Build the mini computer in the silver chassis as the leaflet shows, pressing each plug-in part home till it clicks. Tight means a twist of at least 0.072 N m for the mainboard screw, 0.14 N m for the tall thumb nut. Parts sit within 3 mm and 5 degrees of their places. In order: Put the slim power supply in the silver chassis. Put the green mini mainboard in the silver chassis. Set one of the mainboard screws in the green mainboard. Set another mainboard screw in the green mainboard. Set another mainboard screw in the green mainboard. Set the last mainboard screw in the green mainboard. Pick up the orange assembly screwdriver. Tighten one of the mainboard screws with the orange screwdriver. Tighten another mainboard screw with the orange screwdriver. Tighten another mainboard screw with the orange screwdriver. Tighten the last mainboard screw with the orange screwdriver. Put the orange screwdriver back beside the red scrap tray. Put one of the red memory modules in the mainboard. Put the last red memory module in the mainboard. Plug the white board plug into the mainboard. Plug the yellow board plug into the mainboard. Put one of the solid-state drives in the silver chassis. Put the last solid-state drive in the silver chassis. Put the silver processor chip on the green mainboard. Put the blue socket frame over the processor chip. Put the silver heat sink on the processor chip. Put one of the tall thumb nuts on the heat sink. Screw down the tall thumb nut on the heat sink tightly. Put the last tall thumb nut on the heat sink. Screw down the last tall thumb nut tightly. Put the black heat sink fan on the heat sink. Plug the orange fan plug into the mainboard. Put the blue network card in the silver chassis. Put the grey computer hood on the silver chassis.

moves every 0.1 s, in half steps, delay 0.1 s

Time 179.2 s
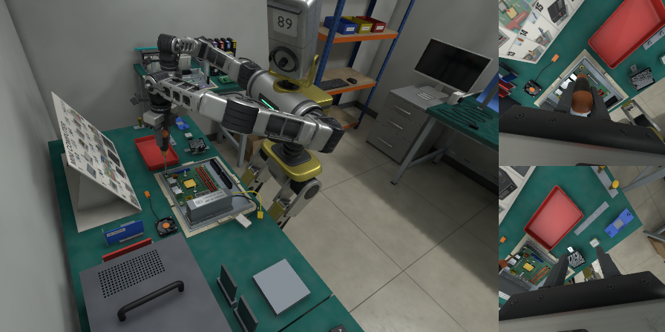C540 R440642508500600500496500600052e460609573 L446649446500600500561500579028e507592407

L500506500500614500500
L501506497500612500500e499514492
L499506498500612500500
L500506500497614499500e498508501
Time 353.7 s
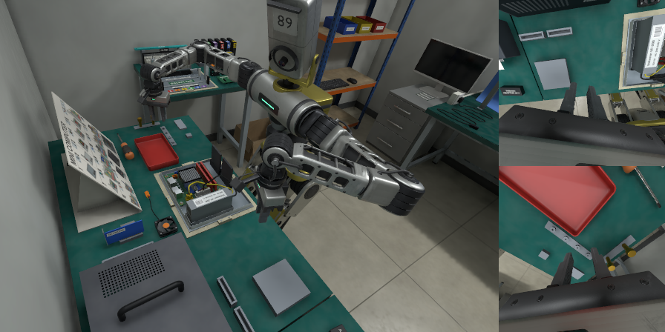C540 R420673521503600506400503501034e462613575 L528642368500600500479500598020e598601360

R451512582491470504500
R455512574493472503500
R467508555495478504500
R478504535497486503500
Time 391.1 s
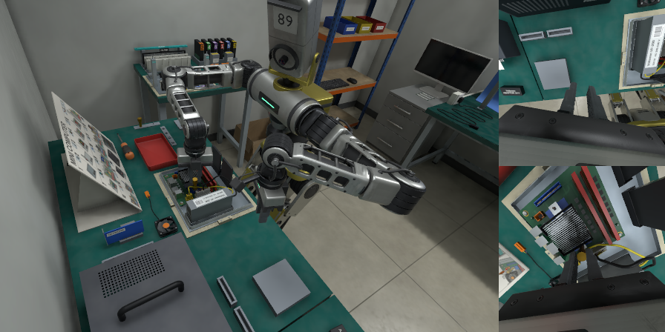C540 R476674428500600500599500515017e447613494 L528642368500600500479500598020e598600360

R500500500500594500500
R500500500500606500500
R500500500500612500500
R500500500500612500500
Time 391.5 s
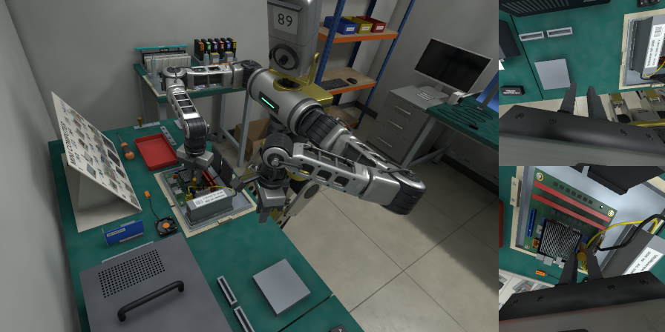C540 R476674428500600500584500446017e447614495 L528642368500600500479500598020e598600360

R500500500500612500500e500494496
R500500500500612500500
R500500500500612500500
R500500500500610500500
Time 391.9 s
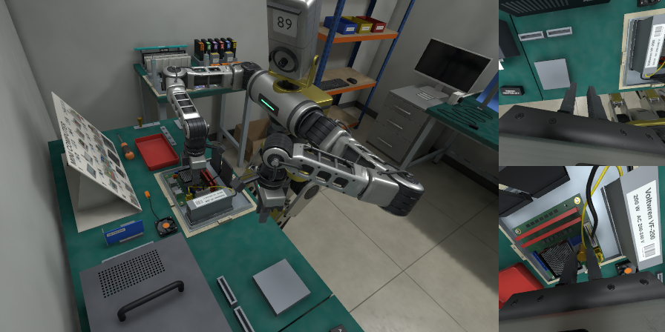C540 R476674428500600500516500401017e447613494 L528642368500600500479500598020e598601360

R500500500500610500500
R500500500500612500500
R500500500500612500500
R500500500500612500500
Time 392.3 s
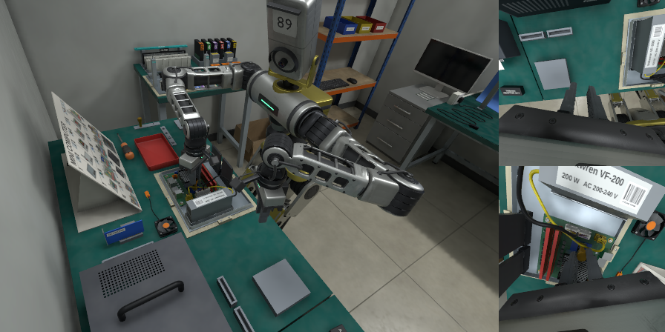C540 R476674428500600500438500421017e447614494 L528642368500600500479500598020e598601360

R500500500500612500500
R500500500500612500500
R500500500500612500500
R500500500500612500500
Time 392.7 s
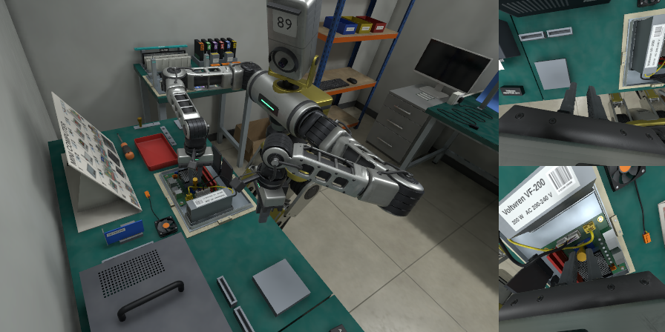C540 R476674428500600500400500493017e447614494 L528642368500600500479500598020e598601360

R500500500500612500500
R500500500500610500500
R500500500500610500500
R500500500500612500500
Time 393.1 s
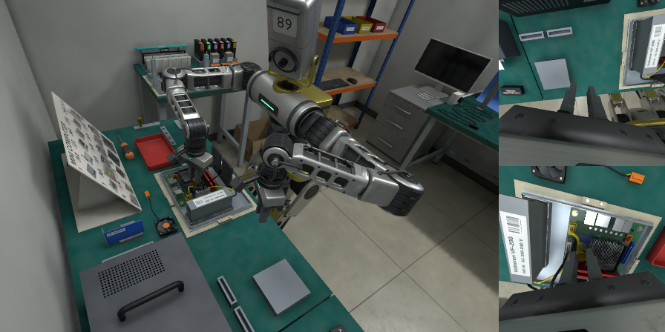C540 R476674428500600500427500569017e447615494 L528642368500600500479500598020e598601360

R500500500500612500500
R500500500500604500500
R500500500500588500500
R500500500500560500500
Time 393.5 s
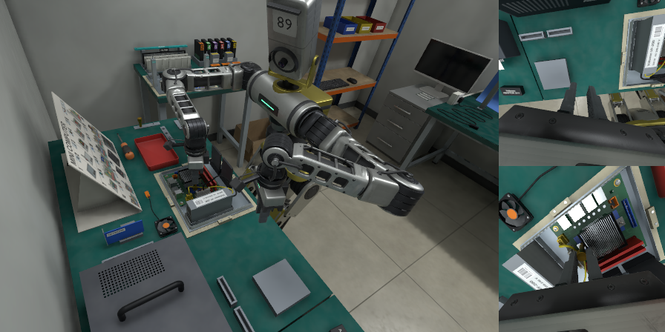C540 R476674428500600500496500600017e447616494 L528642368500600500479500598020e598601360

R500500500500530500500
hold
hold
R500500500500502500510
